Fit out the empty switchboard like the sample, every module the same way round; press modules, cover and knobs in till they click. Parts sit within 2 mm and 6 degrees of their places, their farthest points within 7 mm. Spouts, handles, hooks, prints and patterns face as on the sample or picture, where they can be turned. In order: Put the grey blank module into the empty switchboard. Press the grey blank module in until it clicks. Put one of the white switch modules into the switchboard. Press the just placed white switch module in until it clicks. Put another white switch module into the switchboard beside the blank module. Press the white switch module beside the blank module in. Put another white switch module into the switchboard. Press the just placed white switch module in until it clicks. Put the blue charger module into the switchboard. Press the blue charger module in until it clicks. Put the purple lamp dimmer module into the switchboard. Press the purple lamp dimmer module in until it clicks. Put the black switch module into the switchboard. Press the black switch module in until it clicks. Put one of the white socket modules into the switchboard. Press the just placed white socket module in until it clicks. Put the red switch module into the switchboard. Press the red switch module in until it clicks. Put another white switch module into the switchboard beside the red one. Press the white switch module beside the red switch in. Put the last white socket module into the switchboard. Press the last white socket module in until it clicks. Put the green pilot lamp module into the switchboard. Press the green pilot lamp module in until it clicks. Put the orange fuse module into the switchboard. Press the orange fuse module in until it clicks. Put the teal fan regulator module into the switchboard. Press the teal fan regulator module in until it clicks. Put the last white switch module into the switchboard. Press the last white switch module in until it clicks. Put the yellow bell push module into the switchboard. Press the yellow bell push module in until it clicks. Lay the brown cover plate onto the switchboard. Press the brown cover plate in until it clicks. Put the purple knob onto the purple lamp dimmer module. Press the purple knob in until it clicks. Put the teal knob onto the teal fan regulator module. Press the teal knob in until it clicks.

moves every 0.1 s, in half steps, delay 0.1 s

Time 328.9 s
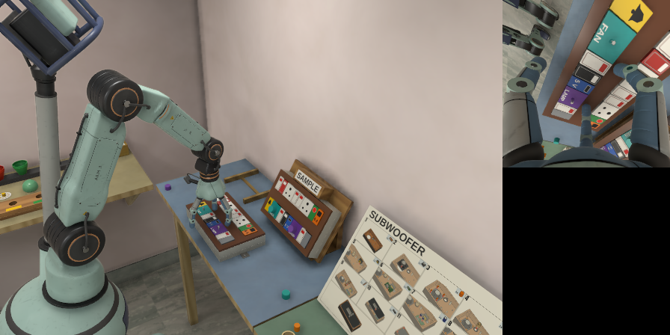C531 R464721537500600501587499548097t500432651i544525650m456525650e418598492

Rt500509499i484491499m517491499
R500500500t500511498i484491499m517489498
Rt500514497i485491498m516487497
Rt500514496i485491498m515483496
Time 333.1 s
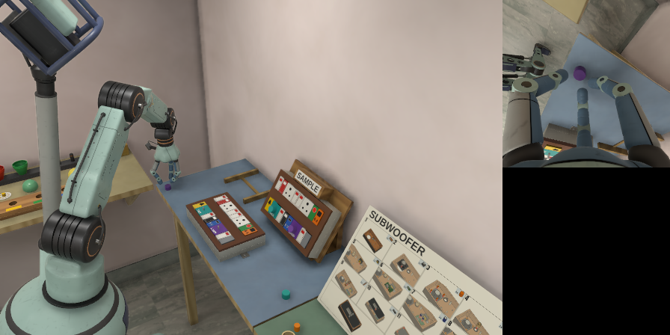C531 R417727607500600500588500548026t500461647i510506647m488500645e408619533

hold
Rm498503501
hold
Rm499501500
hold
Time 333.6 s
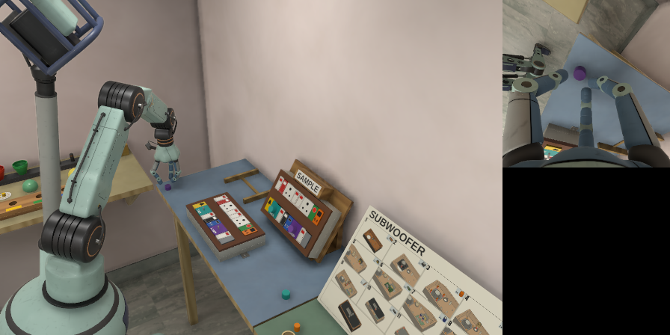C531 R417727607500600500588500548026t500461647i510506647m490506647e408619533

hold
R501514502
R501528504
R499534503
R497528499
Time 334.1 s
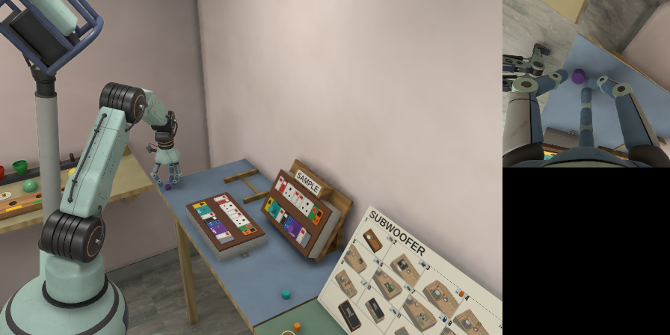C531 R417731608500600500588500548026t500461647i510506647m490506647e408620535

R497516499
hold
R500500500
hold
Rt500510500i498499500m502499500
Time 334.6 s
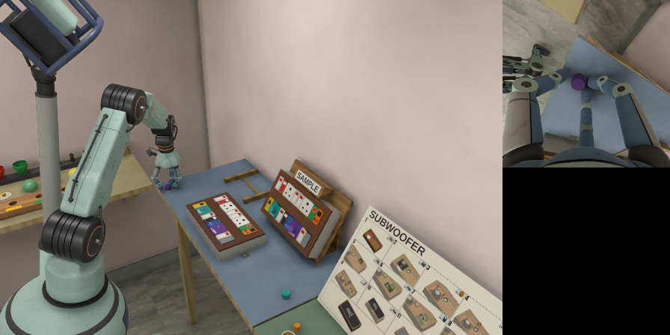C531 R417734607500600500588500548026t500461647i510506647m490506647e408622536

Rt500513500
hold
hold
Rt500504500
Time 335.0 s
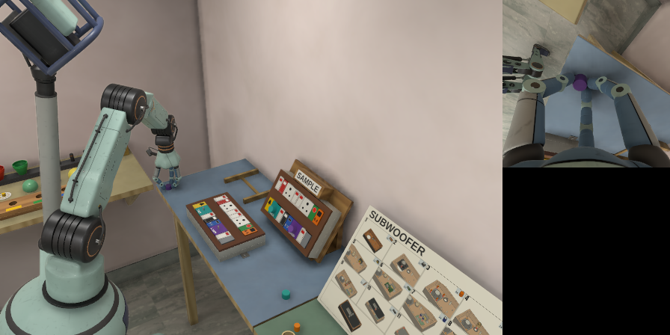C531 R417734607500600500588500548017t500472647i509505647m491506647e408622536

Rt500506499m501498500
Rt500507498i499498499m501496499
Rt500507497m502495498
Ri498496499m502494498
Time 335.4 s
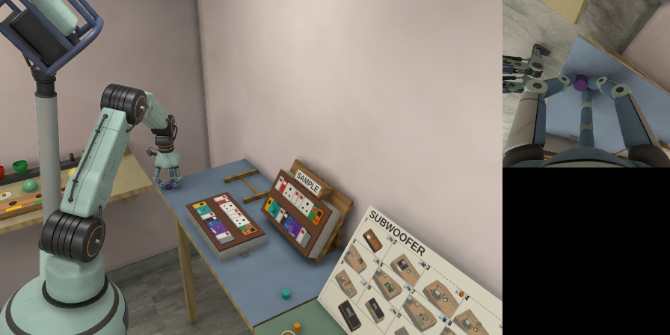C531 R417734607500600500588500548016t500474647i509506647m491506647e408621536

Rt500507496m503493497
hold
hold
hold
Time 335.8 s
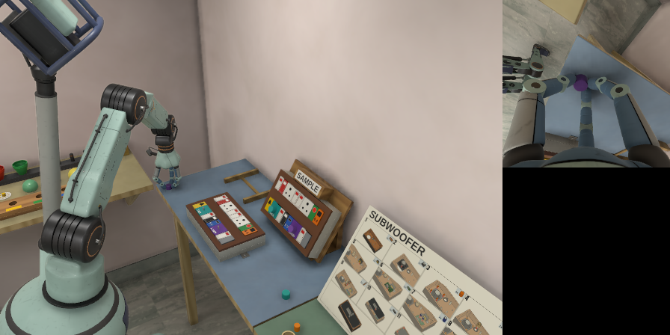C531 R417734607500600500588500548016t500474646i508506647m491505647e408621536

R500478500
R501450497
R506418489
R515400479
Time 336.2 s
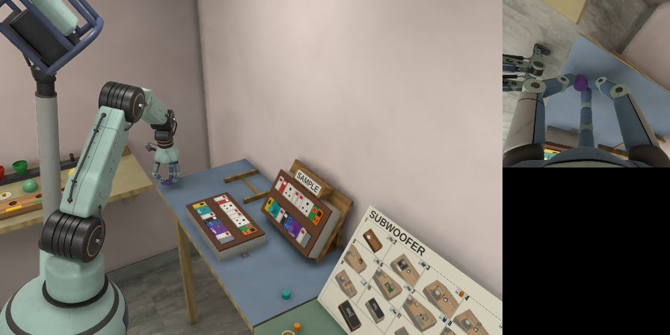C531 R417727607500600500588500548016t500474646i508505647m491505647e408619534

R531404453
R549422429
R563454408
R569484397
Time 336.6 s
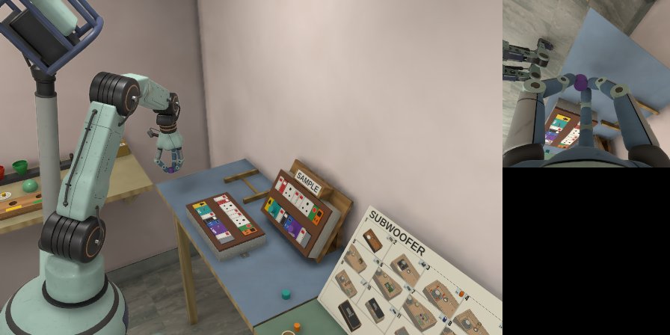C531 R427707592500600501588500548016t500474646i509505647m491505647e409605516

R570498395
R572500394
R572500394
R572500394
